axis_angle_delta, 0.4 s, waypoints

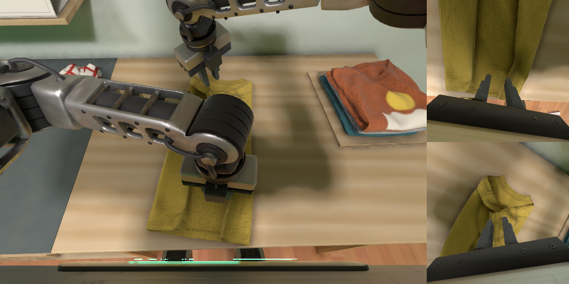R 528 6 893, 21 -15 -97, 56 -80 24, 20. L 243 -9 857, 0 0 -100, -15 -99 0, 30. Base. Head 0 58. Camera 109 0 1254, 53 0 -85, 0 -100 0

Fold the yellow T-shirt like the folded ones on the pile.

right position: 1.3 -5.1 1.2; rotation: 0.09 0.24 0.97 26.2
left position: -0.2 -3.1 -0.4; rotation: -0.97 -0.05 -0.23 0.1
base: 0.0 0.0 0.0
